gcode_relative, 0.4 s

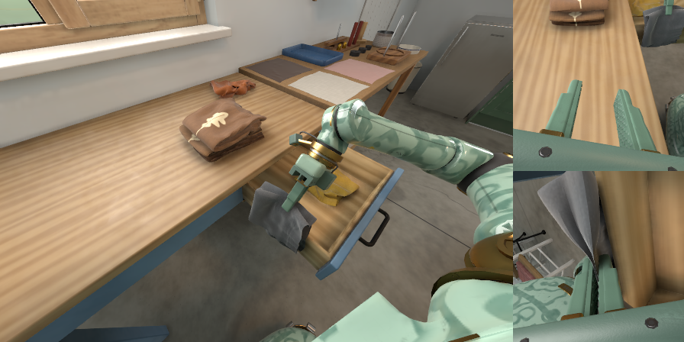R 408 -190 775, -18 61 -77, 22 -74 -64, 4. L 532 292 979, 22 -81 -54, -97 -12 -21, 35. Base. Head -26 49. Camera 258 -34 1126, 60 -29 -75, -43 -90 0

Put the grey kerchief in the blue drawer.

T1 G91 G1 X6.7 Y-23.3 Z-20.1 A1.0 B0.3 C0.0 S6.1
